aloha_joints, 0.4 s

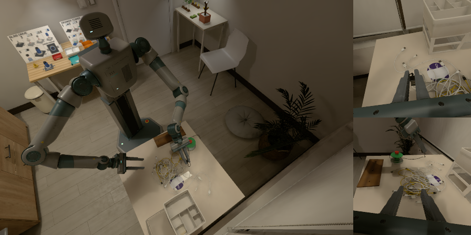R joints 31 73 -77 113 -49 1 -78, 508 -284 138, 55 65 -53, 76 -65 0, 50. L joints 49 9 -68 83 16 -65 -132, 744 -73 149, 65 -24 -72, -35 -94 0, 14. Torso joints 823. Base. Camera 956 -408 1290, -37 42 -83, 77 64 -2
[0.850, 0.164, -1.182, 1.449, 0.286, -1.127, -2.300, 0.11, 0.547, 1.271, -1.339, 1.974, -0.852, 0.016, -1.354, 0.39, 0.823, 0.000, 0.000, 0.000]

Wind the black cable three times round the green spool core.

[0.859, 0.189, -1.167, 1.378, 0.273, -1.050, -2.297, 0.00, 0.542, 1.272, -1.332, 1.973, -0.851, 0.018, -1.355, 0.39, 0.823, 0.000, 0.000, 0.000]
